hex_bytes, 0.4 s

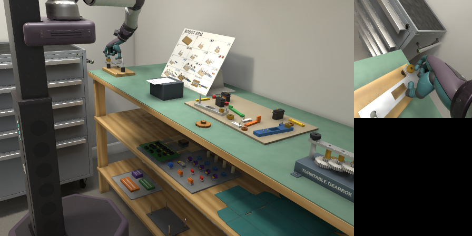R -362 382 1922, -1 100 0, -90 -1 43, 22, tips 17 21 107, 16 74 107, 6 44 74, -10 40 66, -22 39 60. Base. Camera 1301, 1 36 93, 100 -4 0

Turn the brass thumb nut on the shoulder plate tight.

9247A6804800800800C0A8008008008067EB806800800800800800800800800800801805800
